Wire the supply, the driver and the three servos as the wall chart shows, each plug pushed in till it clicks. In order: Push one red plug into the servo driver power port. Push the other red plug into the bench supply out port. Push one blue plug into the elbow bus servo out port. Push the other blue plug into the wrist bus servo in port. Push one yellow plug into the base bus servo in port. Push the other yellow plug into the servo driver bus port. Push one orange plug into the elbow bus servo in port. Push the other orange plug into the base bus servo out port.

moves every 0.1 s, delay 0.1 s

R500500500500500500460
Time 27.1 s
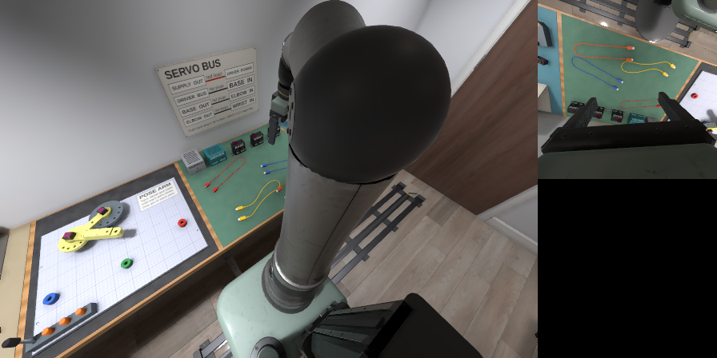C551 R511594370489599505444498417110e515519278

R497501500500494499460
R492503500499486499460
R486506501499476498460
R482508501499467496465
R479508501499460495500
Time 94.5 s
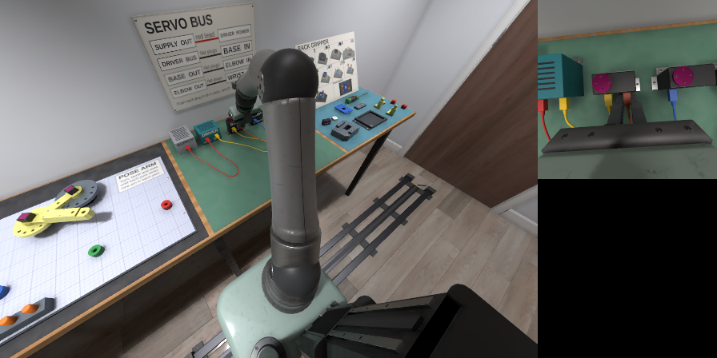C551 R469625424476591534582501557013e508535325

R500500499
hold
hold
R500499499500500500514
hold
hold
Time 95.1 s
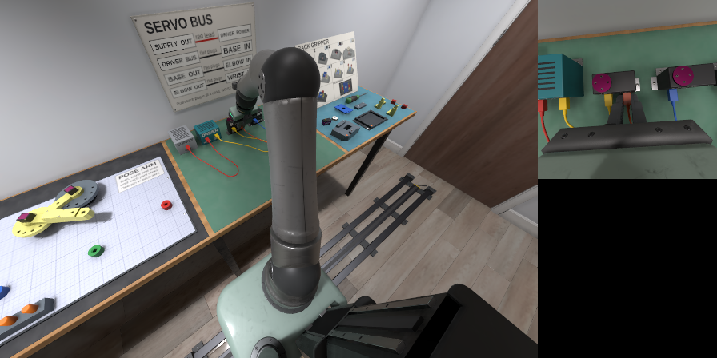C551 R469624424475590536582500557027e508534324

hold
R502495498
R504487494
R508477489
R512468484
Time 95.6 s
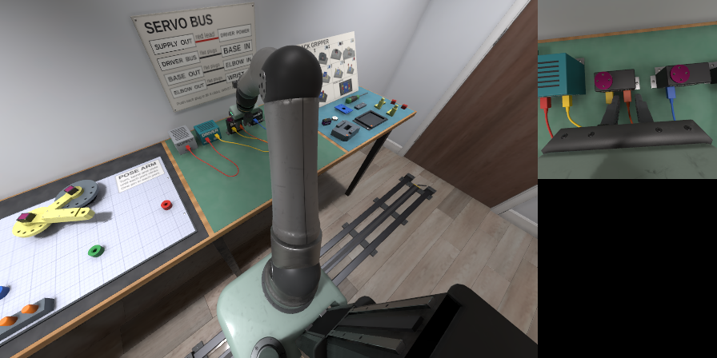C551 R471620422475590535582500557027e510531320

R515463479
R517462475
R519463474
R518465475
R515472480
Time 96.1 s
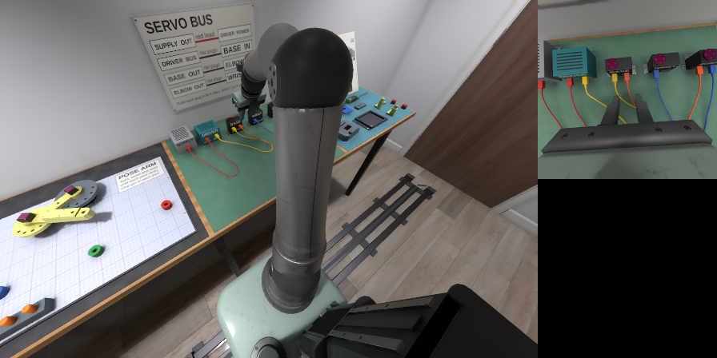C551 R480600409475590536582500557027e513523301

R511479485
R507487491
R503494496
hold
hold
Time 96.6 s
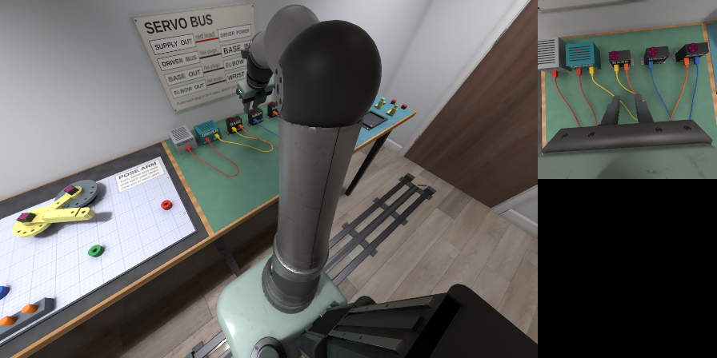C551 R484592403475590535582500557027e514522295

hold
hold
hold
hold
hold
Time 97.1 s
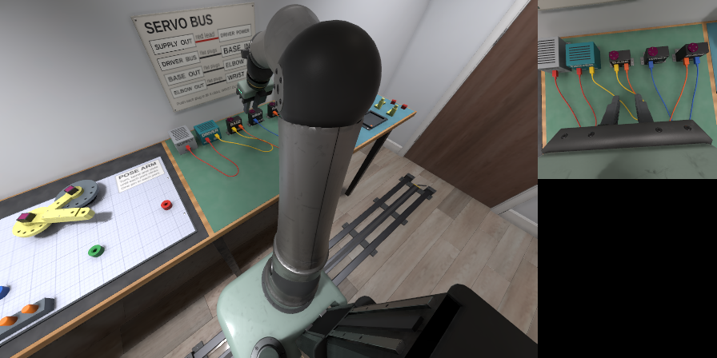C551 R484592403475590535582500557027e514522295

hold
hold
hold
hold
hold
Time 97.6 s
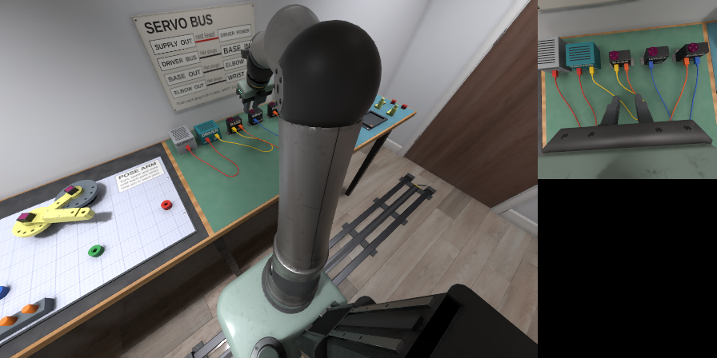C551 R484592403475590535582500557027e514522295

done
